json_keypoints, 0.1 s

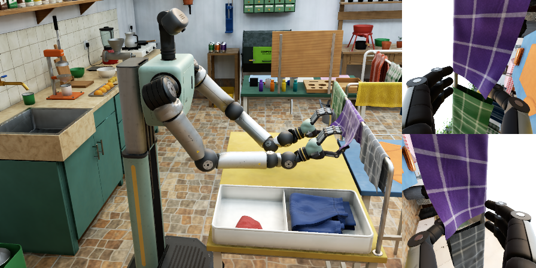R 786 -80 236, 89 -1 46, -46 0 89, 60, tips 0 -40 145, 23 38 147, 0 38 147, -23 38 147. L 778 149 239, 89 0 46, 46 1 -89, 60, tips 0 40 145, 23 -38 146, 0 -38 146, -23 -38 146. Base. Camera 504 -1614 869, -18 91 -37, 98 18 -4
{"right": {"points": [679.7, -79.7, 180.2, 804.6, -80.4, 200.1, 767.4, -80.2, 271.3], "thumb": [0.0, -39.9, 144.8], "index": [23.0, 38.2, 146.6], "middle": [0.0, 38.2, 146.5], "ring": [-23.0, 38.3, 146.7]}, "left": {"points": [671.6, 148.8, 183.6, 796.5, 148.9, 203.4, 759.4, 148.5, 274.6], "thumb": [0.0, 39.8, 145.1], "index": [23.0, -38.3, 146.4], "middle": [0.0, -38.2, 146.4], "ring": [-23.0, -38.1, 146.5]}, "base": [0.0, 0.0, 0.000]}

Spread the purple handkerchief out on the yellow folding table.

{"right": {"points": [680.8, -80.1, 178.9, 804.1, -80.7, 201.3, 771.4, -80.2, 265.4], "thumb": [0.0, -34.9, 144.8], "index": [23.0, 33.3, 146.6], "middle": [0.0, 33.3, 146.5], "ring": [-23.0, 33.4, 146.7]}, "left": {"points": [672.5, 148.5, 182.3, 795.8, 148.8, 204.2, 763.5, 148.6, 268.4], "thumb": [0.0, 34.9, 145.2], "index": [23.0, -33.4, 146.4], "middle": [0.0, -33.3, 146.4], "ring": [-23.0, -33.2, 146.5]}, "base": [0.0, -0.1, 0.000]}
